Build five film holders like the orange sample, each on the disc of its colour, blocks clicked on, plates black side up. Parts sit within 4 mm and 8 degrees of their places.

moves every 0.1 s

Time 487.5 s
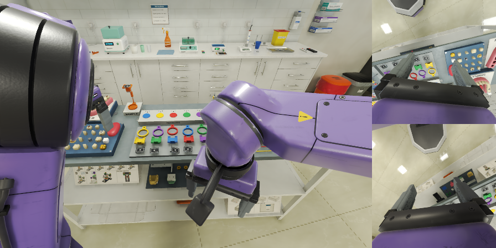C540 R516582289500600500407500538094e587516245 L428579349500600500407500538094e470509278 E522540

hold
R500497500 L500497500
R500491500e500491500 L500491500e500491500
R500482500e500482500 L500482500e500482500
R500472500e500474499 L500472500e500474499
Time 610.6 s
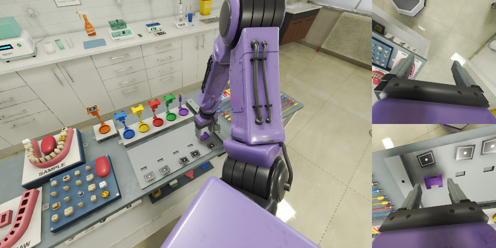C548 R523648370500600500414500449065e529518334 L368577193500600500440500420094e447506215 E447548

hold
R500507500
R500514500
R500521500
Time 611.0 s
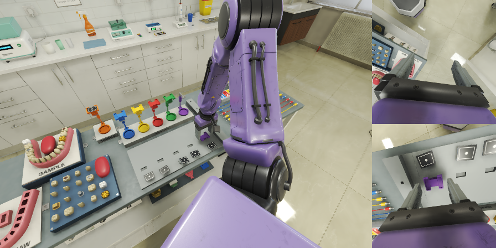C548 R523650370500600500414500449065e528519335 L367577193500600500440500420094e447506215 E447548

R500522501
R500516500
R500509500
hold
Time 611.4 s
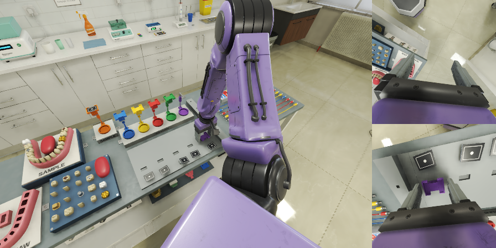C548 R523656370500600500414500449065e528523338 L368577193500600500440500420094e447506215 E447548

R500500499500500500470
hold
R500500500
hold
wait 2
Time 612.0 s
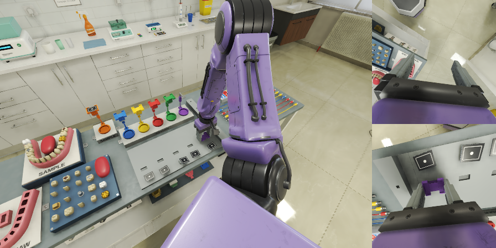C548 R523656370500600500414500449048e528523338 L368577193500600500440500420094e447506215 E447548

R501490500
R500480500
R498466504
R495458508
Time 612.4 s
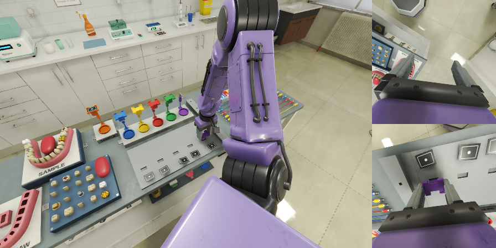C548 R523651370500600500414500449048e528520335 L368577193500600500440500420094e447506215 E447548

R489454519501500500500
R482453530501500501500
R477454538
R474454543501500501500e490494491
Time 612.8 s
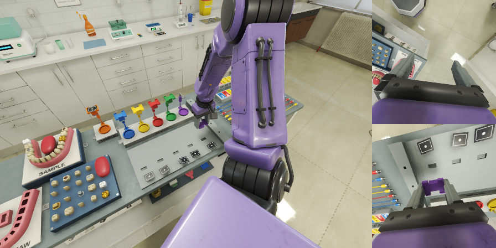C548 R518636378499600501414500449048e528514329 L368577193500600500440500420094e447506215 E447548

R474455544
R474455544
R473457545502500501500
R472462548
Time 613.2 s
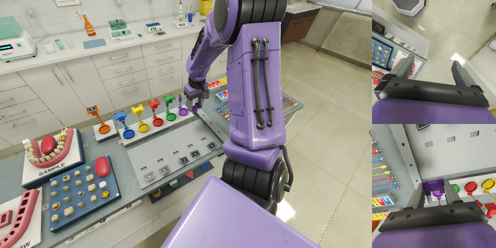C548 R510622392499600502414500449048e525514328 L368577193500600500440500420094e447506215 E447548

R470474551
R470486552
R473496546
R479501537
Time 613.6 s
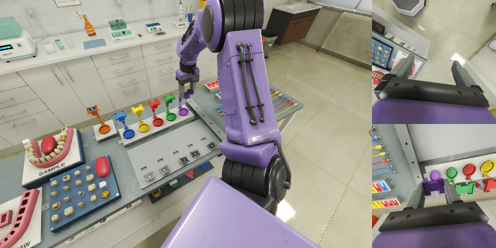C548 R501616408499600502414500449048e520521335 L368577193500600500440500420094e447506215 E447548

R487502522
hold
hold
R500500500
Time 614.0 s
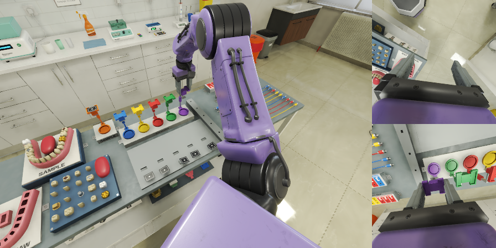C548 R497616413498600503414500449048e518525338 L368577193500600500440500420094e447506215 E447548

hold
hold
R500503501499500500500
R500506501499500499500
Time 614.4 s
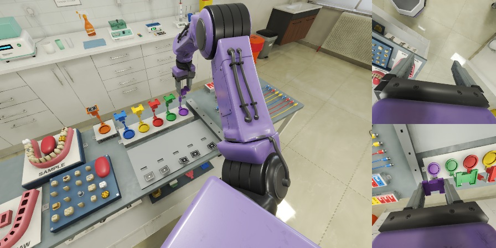C548 R497616413498600503414500449048e519525339 L368577193500600500440500420094e447506215 E447548

R500508500
R499509500
R499510500
R499510500
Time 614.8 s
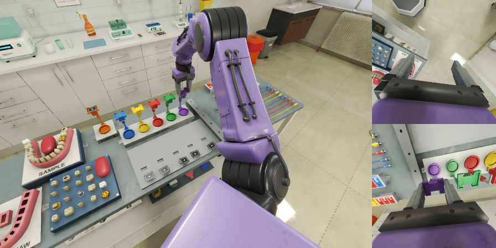C548 R497619414499600502414500449048e518527340 L368577193500600500440500420094e447506215 E447548

R500507500
hold
hold
R501502500499500500500
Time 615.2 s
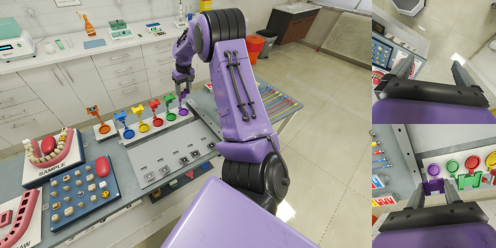C548 R497621414499600502414500449048e517528340 L367577193500600500440500420094e447506215 E447548

hold
hold
hold
R500506500
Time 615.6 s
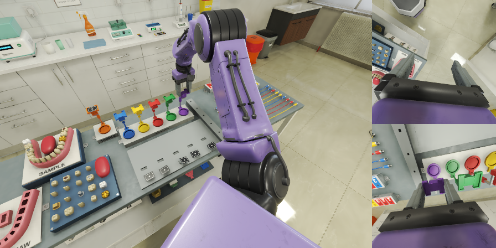C548 R497620414499600502414500449048e518528341 L368577193500600500440500420094e447506215 E447548

R500510500
R500514500
R500517501
R500519501
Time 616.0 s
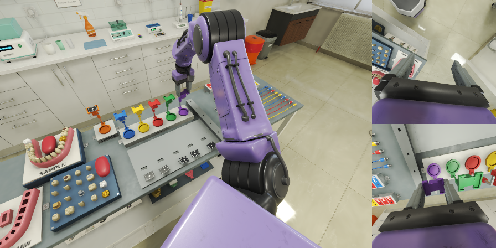C548 R497621415499600503414501449048e517529342 L367577193500600500440500420094e447506216 E447548

R500520501
hold
R501519501
R501512501
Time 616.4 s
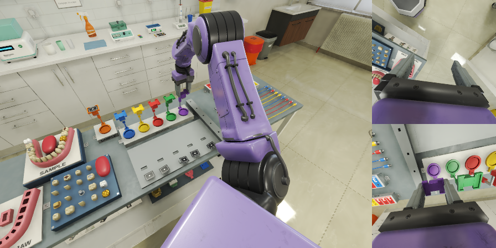C548 R497621415499600503414501449048e517529343 L367577193500600501440500420094e447506217 E447548

R502505501
R502498501
R502492501
R501490500
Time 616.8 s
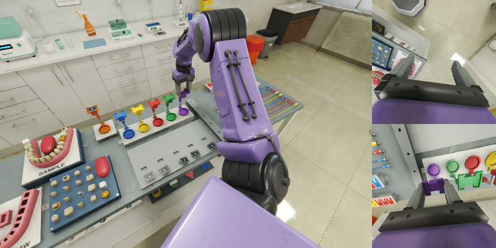C548 R497620414499600502414500449048e518528340 L368577193500600500440500420094e447506215 E447548

hold
hold
hold
hold
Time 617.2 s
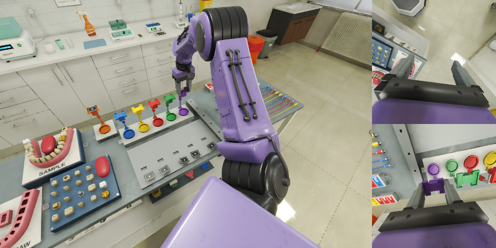C548 R497618414499600502414500449048e518527340 L368577193500600500440500420094e447506215 E447548

hold
R500504500
R499507500499500499500
R499508499
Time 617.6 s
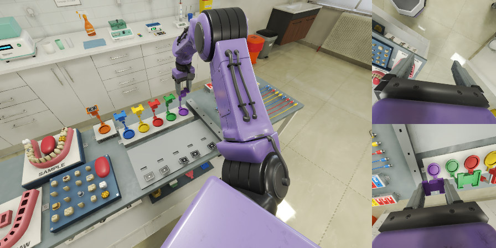C548 R497619414499600502414500449048e518527340 L368577193500600500440500420094e447506215 E447548

R500507499500500499514
hold
hold
hold
R500500500
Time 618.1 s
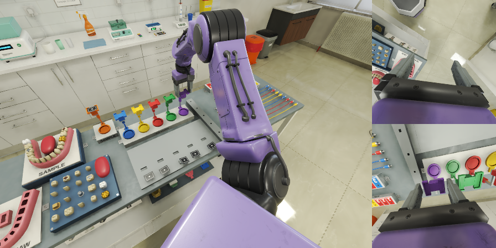C548 R497621414500600502414501449062e517528340 L368577193500600500440500420094e447506215 E447548

hold
hold
R506498490
R512495479500499500500
R519495467499493498500
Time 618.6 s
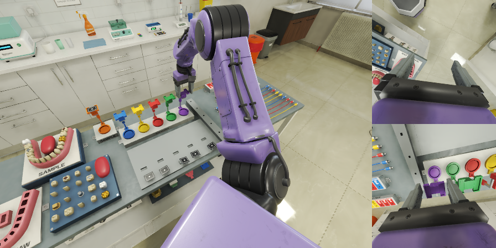C548 R499620410500600502414501449062e518526339 L368577193500600500440500420094e447506215 E447548

R521496458499487496484
R517501453498481494500
R508505452498478493500
R496511452497476493500
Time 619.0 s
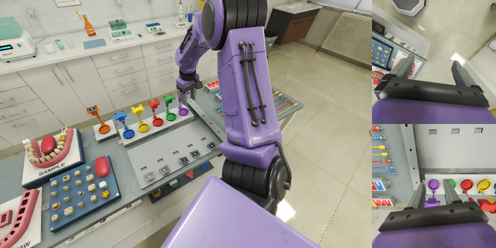C548 R504621396505600501426505433046e520518331 L367577193500600500440500420094e447506215 E447548

R485514453497475493500
R477517452497475492500
R474518451498475492500
R473519450498475492500
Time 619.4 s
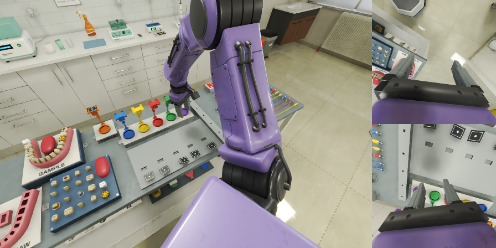C548 R497626381514599501447508415046e515514325 L368577193500600500440500420094e447506215 E447548

R473518450498475493500
R473518450498475493500
R473518451498475493500
R473519451497475493500
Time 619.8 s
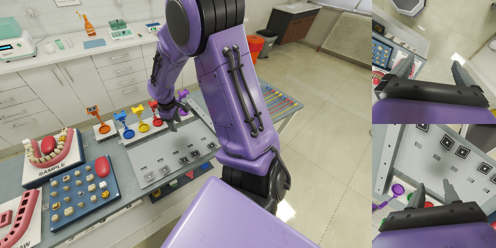C548 R489632366521598504473510404046e507513318 L368577193500600500440500420094e447506215 E447548

R473519451497475492500
R473519451497475493500
R473518451498475493500
R473519451498475493500
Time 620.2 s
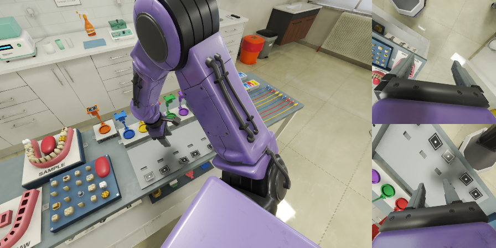C548 R480638350527596508501508400046e497515312 L368577193500600500440500420094e447506215 E447548

R472518451498475493500
R472519451498475492500
R472519451497475492500
R473519452497475493500e478514483
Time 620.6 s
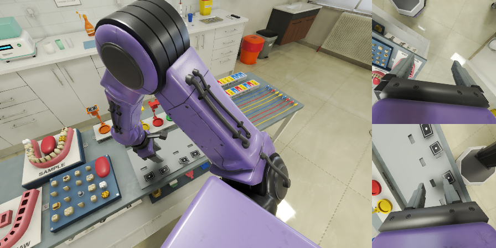C548 R472643335533593515528505404046e488518303 L368577193500600500440500420094e447506215 E447548

R474518453497476493500e483514494
R477515459498479495500e488513502
R481512468498483496500e491511506
R488508480499489498500e494508505
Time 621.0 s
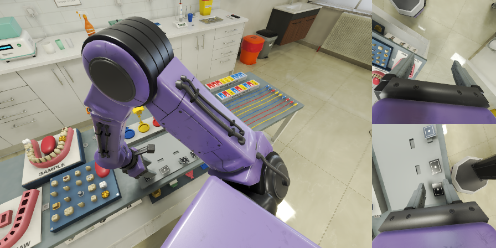C548 R464648322535592520549501413046e483523301 L368577193500600500440500420094e447506215 E447548

hold
hold
hold
hold
R500507500e497506506
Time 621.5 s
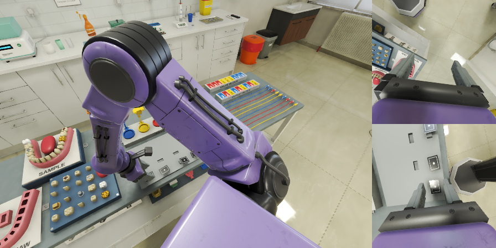C548 R463649321534592521552500415046e482524302 L368577193500600500440500420094e447506215 E447548

R500515500e494512511
R500521500e490517512
R500522501
R500516501500500500500
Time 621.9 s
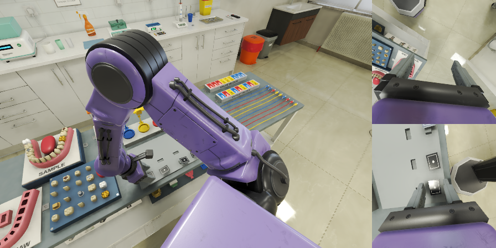C548 R463654321534592521552500415046e480528305 L368577193500600500440500420094e447506215 E447548

hold
hold
R500501500500500500482
hold
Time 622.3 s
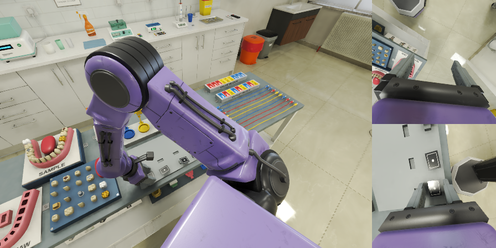C548 R464656321535591521552500415037e479529306 L368577193500600500440500420094e447506215 E447548

hold
R500500500
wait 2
R500493500
R499483501
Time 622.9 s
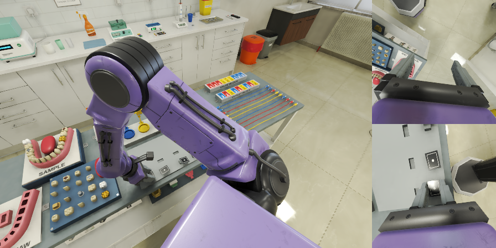C548 R464656321535591521552500415030e479529306 L368577193500600500440500420094e447506215 E447548

R497470504
R493460509499500500500
R485455520497500500500
R477454531496500501500
